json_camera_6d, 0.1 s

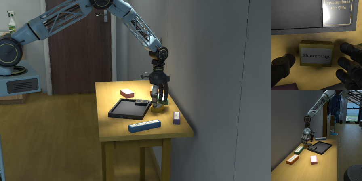R 125 57 2132, 0 95 31, 35 -29 89, 84, tips 0 -55 176, 30 53 178, 0 53 178, -30 53 178. Camera 780, 0 -95 -31
{"arm": {"position": [0.125, 0.057, 2.132], "rotation": [-0.938, -0.109, 0.328, 0.346, -0.290, 0.892], "gripper": 0.084, "thumb": [0.000, -0.055, 0.176], "index": [0.030, 0.053, 0.178], "middle": [0.000, 0.053, 0.178], "ring": [-0.030, 0.053, 0.178]}}

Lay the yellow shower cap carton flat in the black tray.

{"arm": {"position": [0.125, 0.072, 2.137], "rotation": [-0.938, -0.107, 0.329, 0.346, -0.291, 0.892], "gripper": 0.081, "thumb": [0.000, -0.052, 0.176], "index": [0.030, 0.050, 0.178], "middle": [0.000, 0.050, 0.178], "ring": [-0.030, 0.050, 0.178]}}
